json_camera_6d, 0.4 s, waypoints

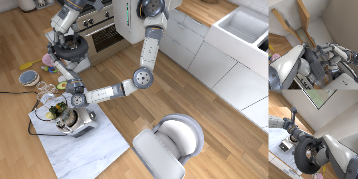R -259 -185 550, -16 50 85, -65 59 -47, 28, tips 6 23 123, 24 64 124, 7 69 124, -10 43 56, -22 42 51. L -259 -171 556, 27 -94 22, 96 29 6, 96, tips 3 12 121, 21 -130 107, 0 -120 117, -19 -107 118, -31 -125 83. Camera 1825, 1 -51 -86
{"right": {"position": [-0.259, -0.185, 0.550], "rotation": [0.742, 0.628, -0.235, -0.651, 0.593, -0.474], "gripper": 0.028, "thumb": [0.006, 0.023, 0.123], "index": [0.024, 0.064, 0.124], "middle": [0.007, 0.069, 0.124], "ring": [-0.010, 0.043, 0.056], "little": [-0.022, 0.042, 0.051]}, "left": {"position": [-0.259, -0.171, 0.556], "rotation": [0.118, -0.192, -0.974, 0.956, 0.287, 0.060], "gripper": 0.096, "thumb": [0.003, 0.012, 0.121], "index": [0.021, -0.130, 0.107], "middle": [0.000, -0.120, 0.117], "ring": [-0.019, -0.107, 0.118], "little": [-0.031, -0.125, 0.083]}}

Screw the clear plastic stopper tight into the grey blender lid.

{"right": {"position": [-0.264, -0.182, 0.558], "rotation": [0.641, 0.714, -0.283, -0.752, 0.511, -0.417], "gripper": 0.013, "thumb": [0.017, 0.056, 0.113], "index": [0.022, 0.054, 0.121], "middle": [0.006, 0.056, 0.120], "ring": [-0.010, 0.043, 0.056], "little": [-0.022, 0.042, 0.050]}, "left": {"position": [-0.257, -0.175, 0.552], "rotation": [0.131, -0.186, -0.974, 0.957, 0.281, 0.075], "gripper": 0.096, "thumb": [0.009, -0.006, 0.126], "index": [0.021, -0.130, 0.107], "middle": [0.003, -0.108, 0.119], "ring": [-0.014, -0.096, 0.120], "little": [-0.031, -0.125, 0.084]}}
